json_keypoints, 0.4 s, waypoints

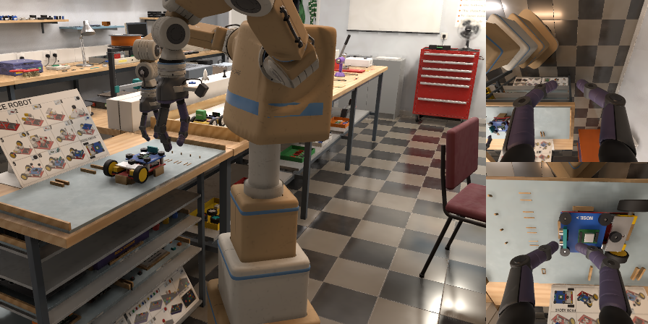R 328 -349 140, -1 -1 -100, 67 74 -2, 26, tips 0 -22 146, 0 21 146. L 308 307 301, 0 0 -100, 63 78 0, 31, tips 0 24 146, 0 -23 147. Base. Camera 398 1305 588, -23 -92 -32, -97 24 2
{"right": {"points": [330.1, -347.6, 260.4, 312.9, -365.8, 140.8, 343.8, -331.6, 140.1], "thumb": [0.0, -21.7, 145.9], "index": [0.0, 21.0, 146.3]}, "left": {"points": [307.8, 307.4, 420.9, 323.6, 326.6, 300.8, 291.9, 287.1, 301.0], "thumb": [0.0, 23.9, 145.8], "index": [0.0, -23.3, 146.8]}, "base": [0.0, 0.0, 0.000]}

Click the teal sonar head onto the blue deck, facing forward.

{"right": {"points": [333.0, -319.0, 328.9, 315.2, -337.4, 209.4, 346.1, -303.4, 208.4], "thumb": [0.0, -21.5, 145.8], "index": [0.0, 21.0, 146.4]}, "left": {"points": [307.9, 308.4, 421.0, 323.7, 327.7, 300.9, 291.9, 288.0, 301.1], "index": [0.0, -23.7, 147.0]}}
